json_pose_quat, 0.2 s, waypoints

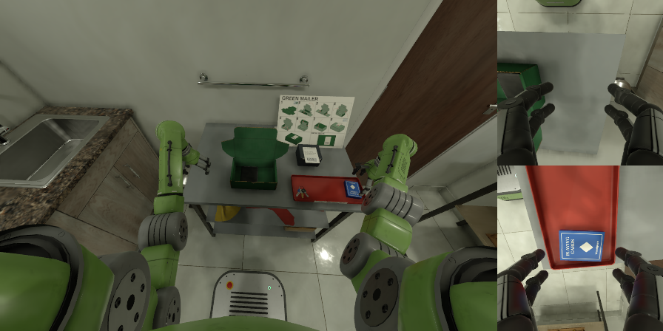R 556 -523 883, 0 1 -100, 100 -8 0, 103, tips 18 -59 147, 18 60 147, -18 60 147, -18 -60 147. L 551 262 956, 14 -7 -99, 1 100 -7, 80, tips 19 48 147, 18 -48 147, -18 -48 146, -18 48 147. Base. Camera 109 2 1570, 61 3 -79, 5 -100 0
{"right": {"position": [0.556, -0.523, 0.883], "rotation": [0.002, -0.734, -0.679, -0.003], "gripper": 0.103, "thumb": [0.018, -0.059, 0.147], "index": [0.018, 0.060, 0.147], "middle": [-0.018, 0.060, 0.147], "ring": [-0.018, -0.060, 0.147]}, "left": {"position": [0.551, 0.262, 0.956], "rotation": [0.071, 0.001, 0.997, -0.035], "gripper": 0.080, "thumb": [0.019, 0.048, 0.147], "index": [0.018, -0.048, 0.147], "middle": [-0.018, -0.048, 0.146], "ring": [-0.018, 0.048, 0.147]}, "base": [0.000, 0.000, 0.000]}

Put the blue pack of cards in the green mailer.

{"right": {"position": [0.556, -0.521, 0.884], "rotation": [0.000, -0.734, -0.679, 0.000], "gripper": 0.104, "thumb": [0.018, -0.060, 0.147], "index": [0.018, 0.061, 0.147], "ring": [-0.018, -0.061, 0.147]}, "left": {"position": [0.550, 0.262, 0.956], "gripper": 0.079, "thumb": [0.018, 0.048, 0.147], "index": [0.018, -0.047, 0.147], "middle": [-0.018, -0.049, 0.147]}}
